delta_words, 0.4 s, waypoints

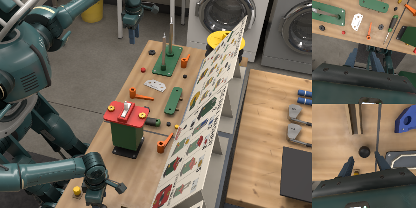R -172 1074 641, 0 100 0, -12 0 -99, 62. L -79 839 1256, 0 100 1, -30 1 -96, 39. Base. Camera 1137, 1 69 72, 100 -1 0

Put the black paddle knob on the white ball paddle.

R right 2 down 38 near 2 L right 0 tipaway 0 close 1
